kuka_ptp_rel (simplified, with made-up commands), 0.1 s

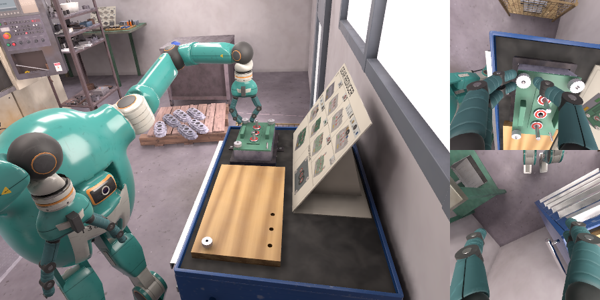R joints 109 68 -55 122 114 -103 -6, 367 -149 1073, 0 0 -100, 0 100 0, 126, tips 0 -75 146, 12 74 147, -12 74 147. L joints 108 135 -84 111 -71 95 30, 267 554 1040, 0 0 -100, 87 49 0, 27, tips 0 22 146, 12 -21 147, -12 -22 147. Torso joints 437. Base. Camera 842 -281 1534, -54 66 -52, 80 59 -8

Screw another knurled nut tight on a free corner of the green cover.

R: PTP_REL {A1 -0.12, A2 -0.04, A3 -0.07, A4 -0.01, A5 -0.09, A6 0.06, A7 -0.04}
L: PTP_REL {A1 -0.05, A2 -0.10, A3 -0.10, A4 0.06, A5 0.04, A6 0.01, A7 11.87}
L: GRIP(26.5)
